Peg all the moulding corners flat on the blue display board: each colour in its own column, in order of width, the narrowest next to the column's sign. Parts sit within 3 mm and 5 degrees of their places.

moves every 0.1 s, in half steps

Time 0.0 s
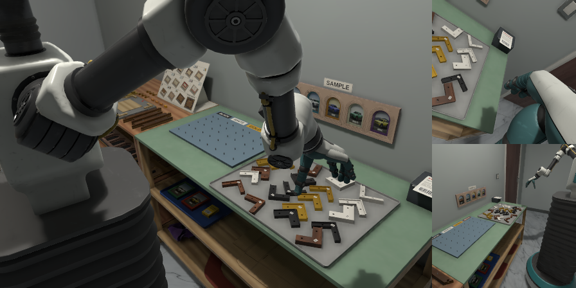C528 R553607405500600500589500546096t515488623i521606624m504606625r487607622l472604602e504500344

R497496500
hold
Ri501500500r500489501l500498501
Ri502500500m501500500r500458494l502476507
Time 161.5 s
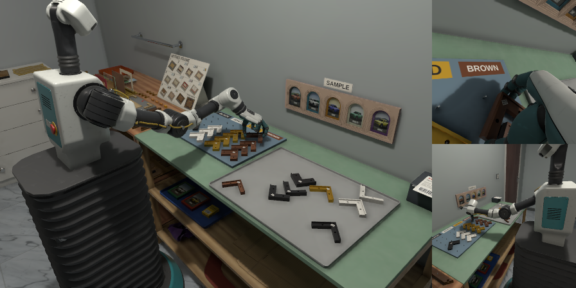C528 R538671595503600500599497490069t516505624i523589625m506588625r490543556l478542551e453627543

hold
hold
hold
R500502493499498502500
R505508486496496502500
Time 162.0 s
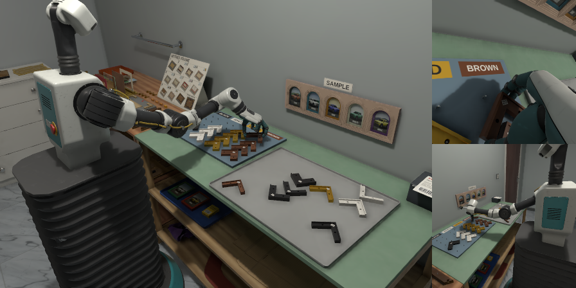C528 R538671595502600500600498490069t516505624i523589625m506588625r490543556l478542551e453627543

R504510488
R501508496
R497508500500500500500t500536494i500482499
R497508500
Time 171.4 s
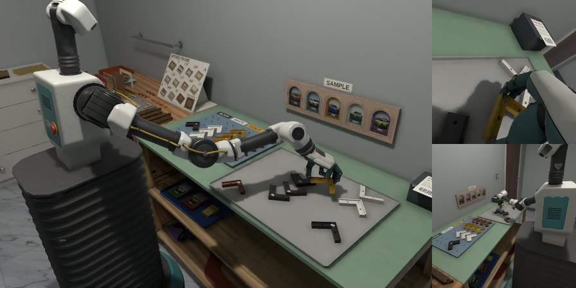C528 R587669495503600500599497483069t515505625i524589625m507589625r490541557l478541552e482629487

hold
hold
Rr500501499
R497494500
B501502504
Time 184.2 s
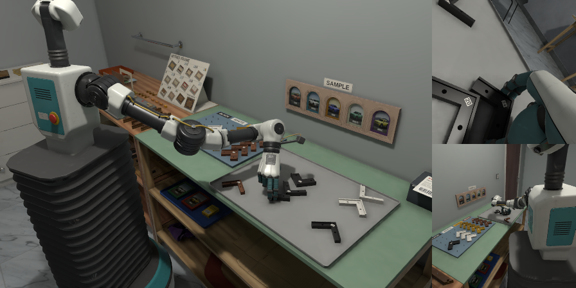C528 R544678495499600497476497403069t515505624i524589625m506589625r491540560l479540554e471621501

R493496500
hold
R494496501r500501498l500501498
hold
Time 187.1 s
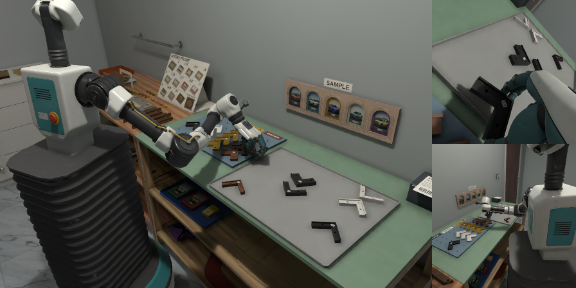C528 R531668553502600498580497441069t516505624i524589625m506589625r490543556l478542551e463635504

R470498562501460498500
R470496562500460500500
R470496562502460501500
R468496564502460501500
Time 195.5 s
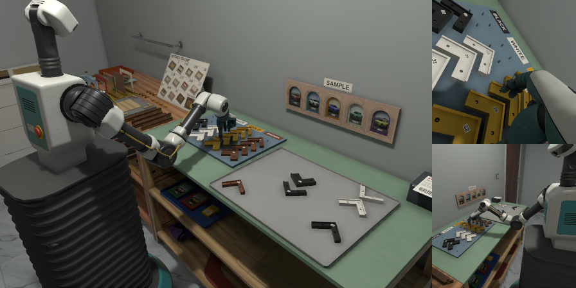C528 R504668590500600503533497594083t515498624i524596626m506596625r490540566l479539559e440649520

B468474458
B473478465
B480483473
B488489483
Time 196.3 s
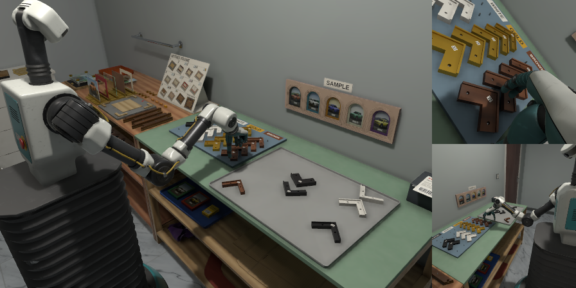C528 R512669558501600502544498590083t515498624i524596626m506596625r490540566l479539559e441649495

hold
hold
hold
hold
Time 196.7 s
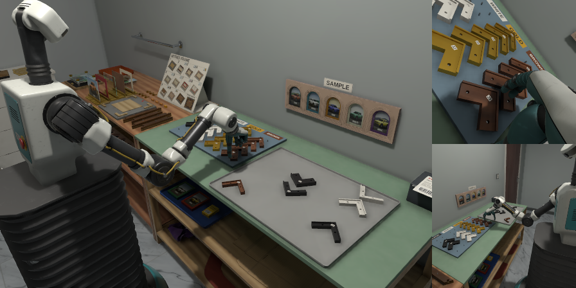C528 R513668557501600502544498590083t515498624i524596626m506596625r490540566l479539559e441649494

R499496474500492500500
R503496444500482500500
R505496411500470500500
R504496392500464500500
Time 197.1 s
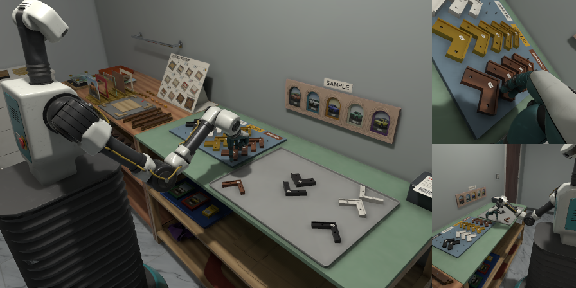C528 R513668548501600502533498594083t515498624i524596626m506596625r490540566l479539559e445650484

R504496380500460500500
R501496377500458500500
R499496380502458501500
R498496385502460501500
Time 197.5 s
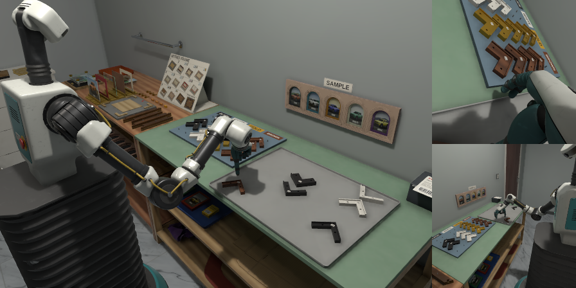C528 R514668523500600502505498600083t515498624i524596626m506596625r490540566l479539559e453646456

R497502399500466500500
R496508424500476500500
R496510459502486501500
R498508486
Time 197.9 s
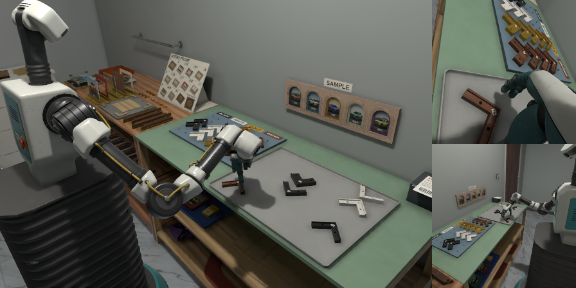C528 R514670507500600503487497599083t515498624i524596626m506596625r490540566l479539559e456639438

hold
R497500500
hold
hold
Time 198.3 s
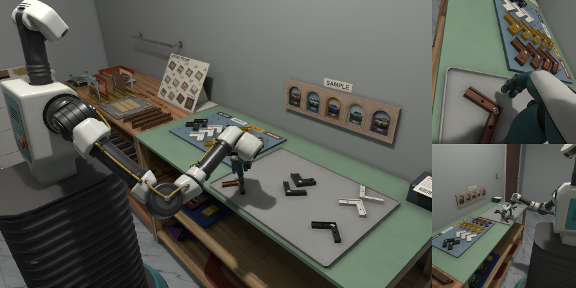C528 R514671507499600503487497599083t515498624i524596626m506596625r490540566l479539559e456639438

R500502493498502499500
R501508488
R500514490
R500514497
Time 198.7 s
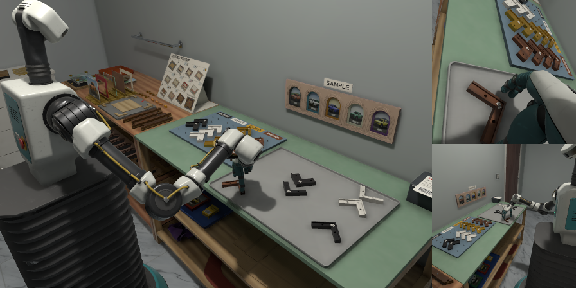C528 R514674505500600503488497599083t515498624i524596626m506596625r490540566l479539559e455639437

R497514500
R497514500
R497516500
R497514500t500505500i499496500m500495500
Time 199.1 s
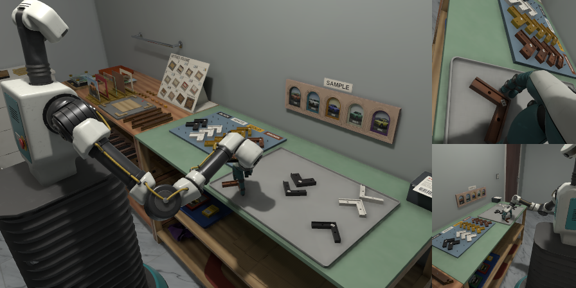C528 R514677505500600503488497599083t515498624i524596626m506596625r490540566l479539559e454640438

R497508500
R497504500t500505500i500496500m500495500
Rt500505500i500496500m500495500
Rt500501500i500496500m500495500
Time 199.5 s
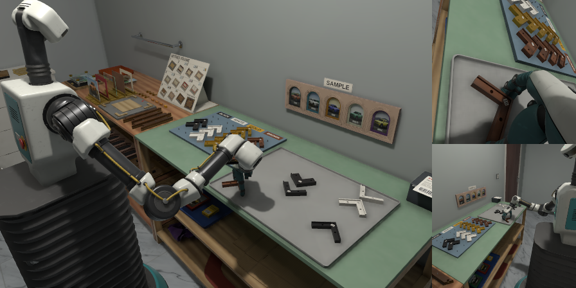C528 R514679506500600503487497599072t515503624i524591625m506590625r490540566l479539559e454641439

Ri500501500m500499500
Rt500514500i500495500m500495499r500500499l500500499
Rt501529498i499488500m500489499r500500497l501500497
Rt502538495i499482500m500483498
Rt502536495m500482498r500500497l501501497
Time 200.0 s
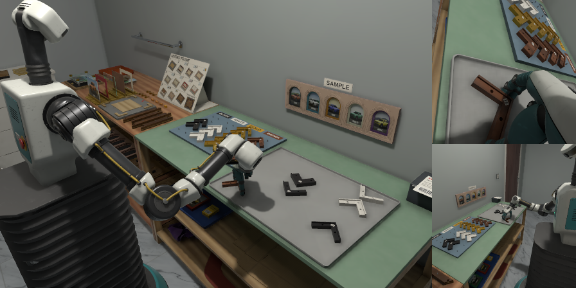C528 R514679505500600503488497599069t515505624i524590625m506590625r490540563l479539557e454641439

Rt502537494i499481499m499480497r500500497
Rr500500497l500500498
R498490499r500500497l500500498
R498478499
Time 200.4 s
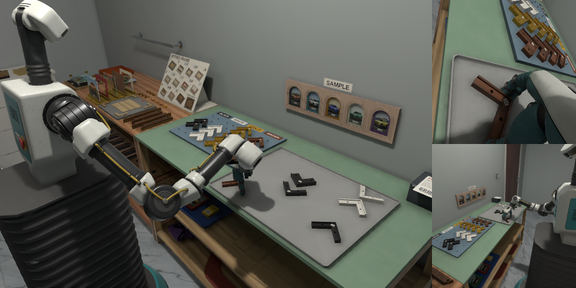C528 R514678505500600503488497599069t515505625i524589626m506589625r491540560l479539554e454641438

R497460500t503537494m500481497r500501498l500501498
R496440502
R497442500
R497466500r499501499l500501499
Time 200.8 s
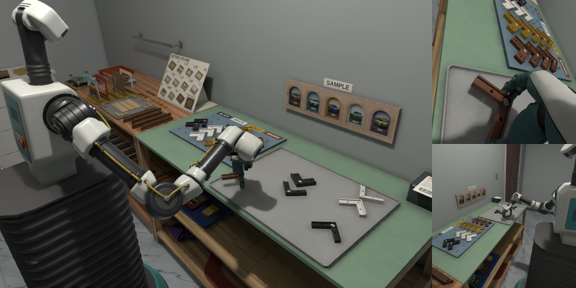C528 R514669505500600503488497599069t515505625i524589626m506589625r491541558l479540552e456637436

hold
hold
Rr500501499l500501499
B501500501
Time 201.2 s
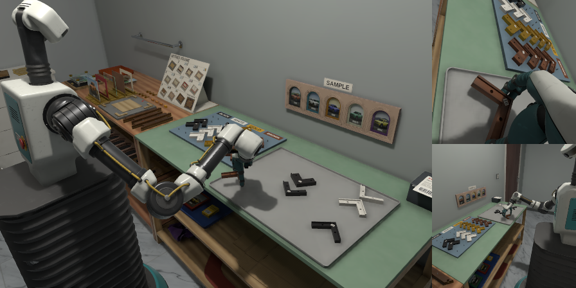C528 R514668506500600503488497599069t515505625i524589626m506589625r490542557l478542551e456637436

B506495510
B516488527
B527481546
R509504502499500502500 B535476558
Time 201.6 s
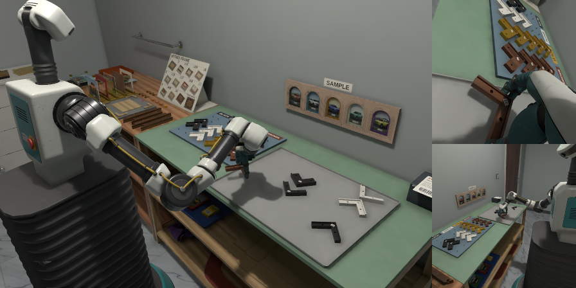C528 R521668520500600503479497598069t515505625i524589626m506589625r490542556l478542551e467637444

B538474562
B536475560
B528480549
B517488530
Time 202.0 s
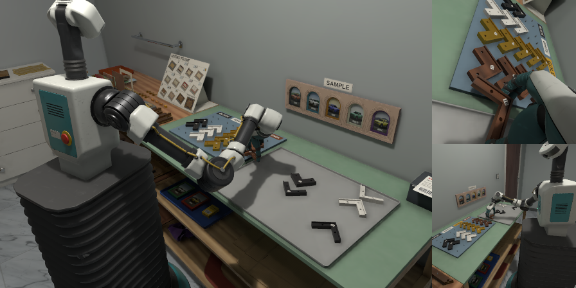C528 R532669549499600502464498593069t515505625i524589626m506589625r490542556l478542551e491637466

hold
R491490495
hold
hold
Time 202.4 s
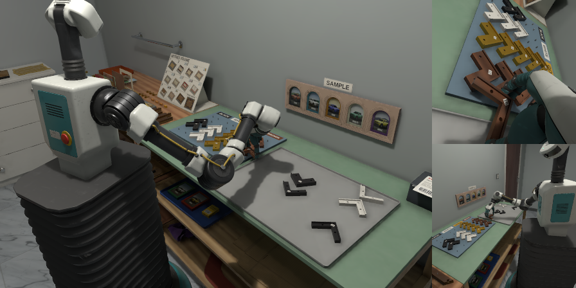C528 R530668549500600502463498593069t515505625i524589626m506589625r490542556l478542551e493637468

hold
hold
hold
hold
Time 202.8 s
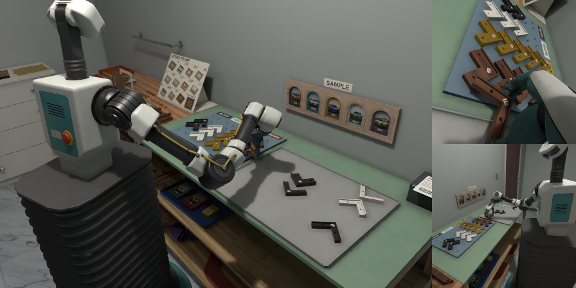C528 R531668550499600502463497593069t515505625i524589626m506589625r490542556l478542551e493637469

hold
hold
R509496517500506500500
R521496539500512500500
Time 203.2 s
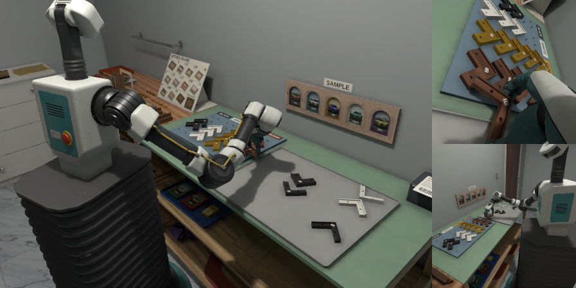C528 R533668552499600502465497594069t515505625i524589626m506589625r490542556l478542551e493638470

R531496564500518500500
R537496576500524500500
R541496584501526498500
R541496584500526497500
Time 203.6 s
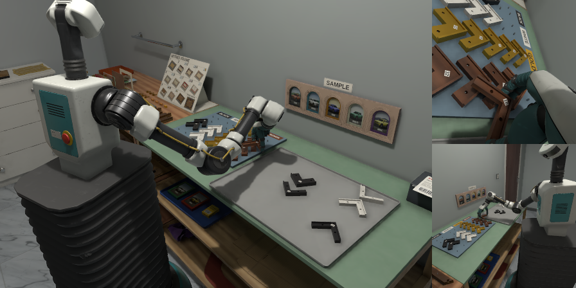C528 R541669567499600503481497598069t515505625i524589626m506589625r490542556l478542551e490640490

R541494587500526497500
R540494586500528497500
R537494586501528498500
R534496584501528498500
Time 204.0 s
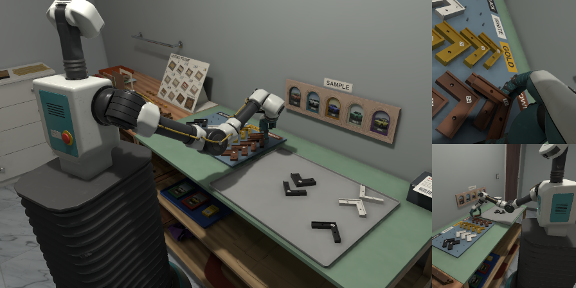C528 R549668585499600502499498600069t515505625i524589626m506589625r490542556l478542551e489633512

R528502572502524497500
R520508553501520496500
R509510527
R501506508
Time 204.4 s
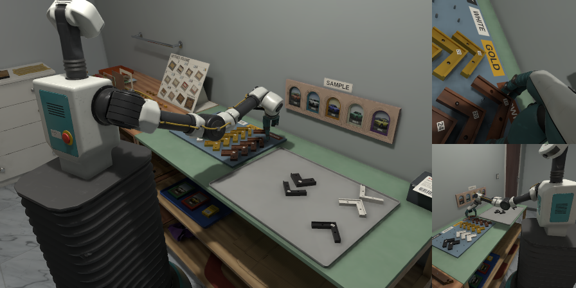C528 R553671595500600502510498599069t515505625i524589626m506589625r490542556l478542551e488624524

R498502499
hold
hold
hold
R498504496
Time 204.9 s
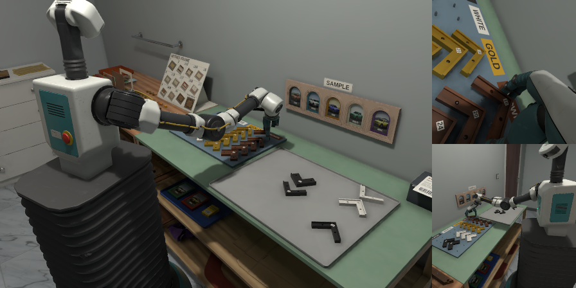C528 R553671595501600503511497599069t515505625i524589626m506589625r490542556l478542551e488624524

R499512494498500499500
R498514493
R497510498
R496512499
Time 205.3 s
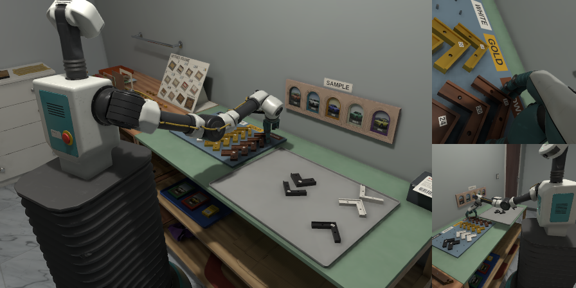C528 R554675594501600502511498599069t515505625i524589626m506589625r490542556l478542551e487624523

R496512499
R496510499
hold
hold
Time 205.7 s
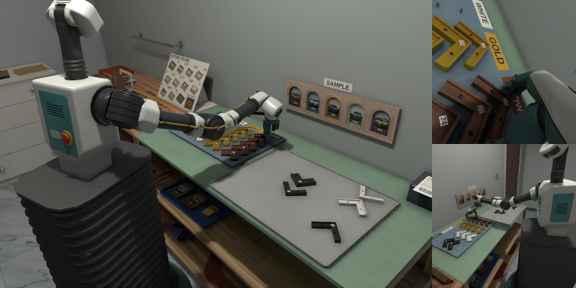C528 R553676594501600502511498599069t516505625i524588625m507588625r490542556l478542551e487623524

hold
R497508498
R497512498
R497516498
R496516499
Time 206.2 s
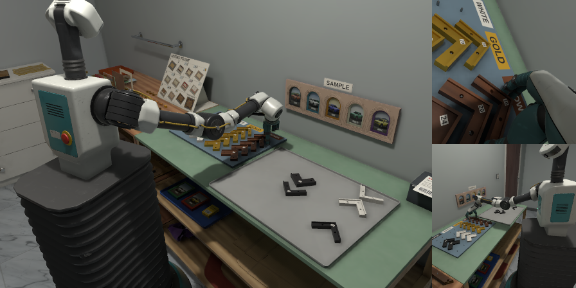C528 R554677594501600502510498599069t516504625i524588625m507588625r490542556l478542551e488623524

R496514499
hold
R495512496
hold
hold
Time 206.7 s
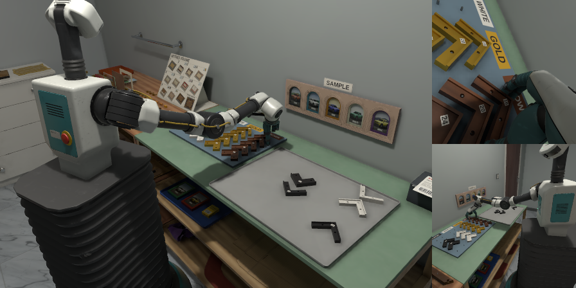C528 R554677595501600502510498599069t516504625i524588625m507588625r490542556l478542551e488622525

R495506496t501520499i499491500m500491499
R495500496t500499500i500499500m500499500
R495498496t500498500i500502500m500502500
Rt500496500i500504500m500504500
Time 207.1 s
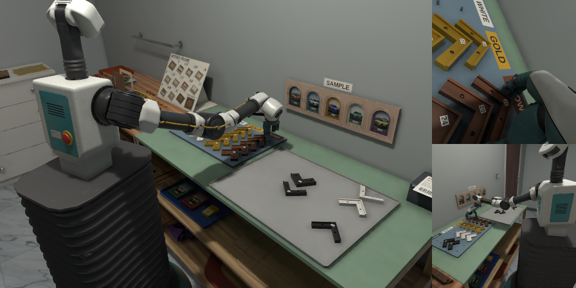C528 R554677595501600502510498599073t516502624i524590625m507590625r490542556l478542551e487623525

R496496495t500494500i500508500m500507500r500499502l500499501
R496492495i500505500r500497503l501498505
R495480496t499496500r500499506l500499503
R496468499t499500500r500500504l501498503
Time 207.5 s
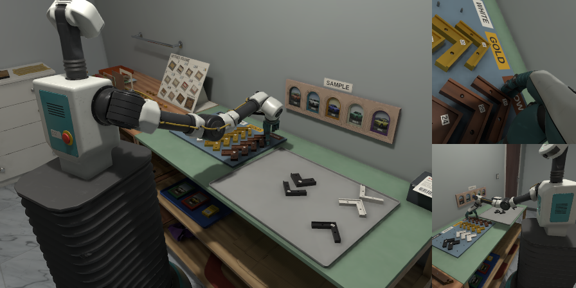C528 R553675594501600502511498599085t515496624i524596625m507596625r490540561l478540555e487624524

R496456499t499502500r500499503l501498503
R497452498t500502500r500500502
R497468498r500500502
Rr500500502l500500502
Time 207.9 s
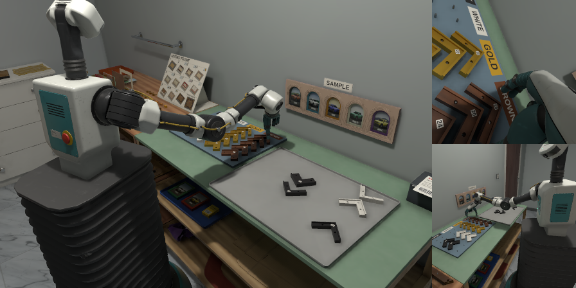C528 R554668594501600502511498599083t515498624i524596625m507596625r490540564l479538558e488624523

R496496499r500500502
hold
Rl500501501
hold
hold
R496496499
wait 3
R512494481500508500500
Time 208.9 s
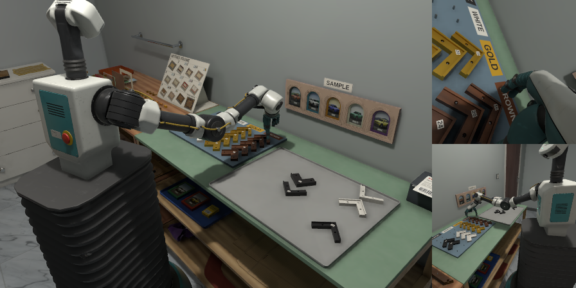C528 R553668594501600502511498599083t515498624i524596625m507596625r490540566l479539560e488624523

R530494460500518500500
R553496435500528500500
R562496422500534500500
R566496414500538500500
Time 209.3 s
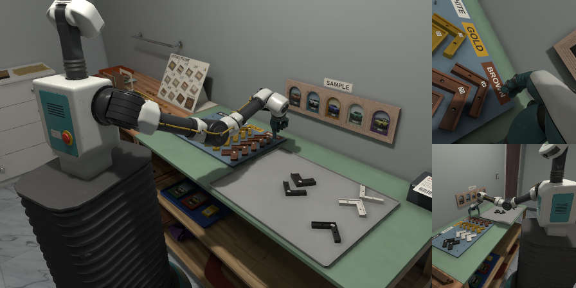C528 R563668583501600502527498596083t515498624i524596625m507596625r490540566l479539560e491627516

R564496410500538500500
R558496411500538500500
R559494409501540498500
R555496409500538500500
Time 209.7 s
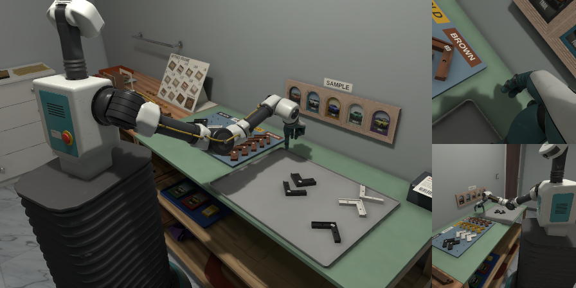C528 R576668565501600502553498585083t515498624i524596625m507596625r490540566l479539560e495629504

R553496407500538500500
R550496405498538499500
R546496404498538499500
R543494402500538500500
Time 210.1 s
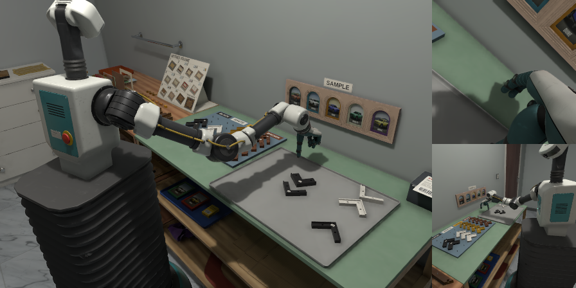C528 R587668546502600501573498568083t515498624i524596625m507596625r490540566l479539560e498630493

R542496399500538500500
R538496401498538499500
R535496398498538499500
R532496396501538498500
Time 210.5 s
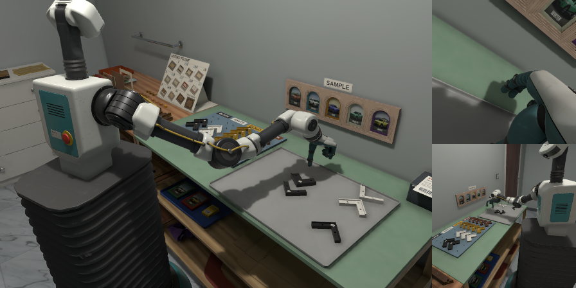C528 R596668525502600501589498545083t515498624i524596625m507596625r490540566l479539560e500629482

R529496396501538498500
R525496395498538499500
R523494394498538499500
R522496393500540500500
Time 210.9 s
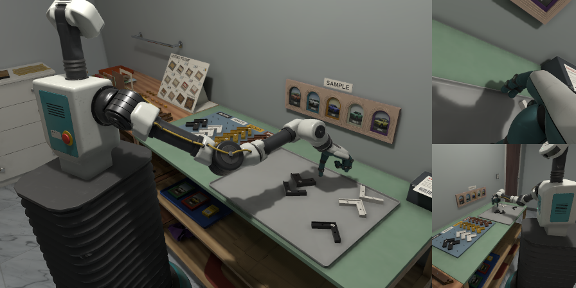C528 R602668504503600501598497520083t515498624i524596625m507596625r490540566l479539560e500626471

R519496393500540500500
R514496393500538500500
R509496396498536499500
R507502409498532499500
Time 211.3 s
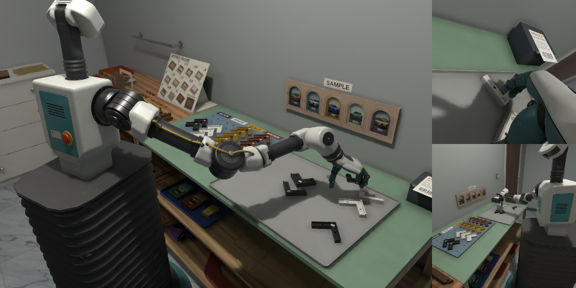C528 R606668482503600500600497493083t515498624i524596625m507596625r490540566l479539560e501623462

R502508431498524499500
R499510462500514500500
R497506485
hold
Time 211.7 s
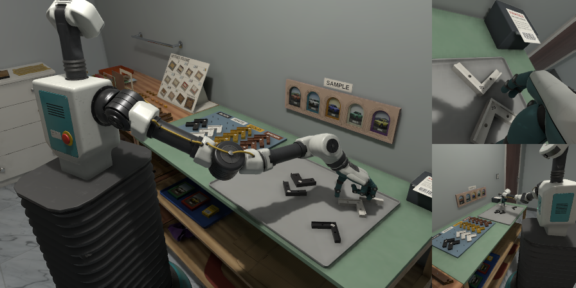C528 R607671473503600500598497481083t515498624i524596625m507596625r490540566l479539560e501622461

hold
R494496501
hold
hold
R494506501
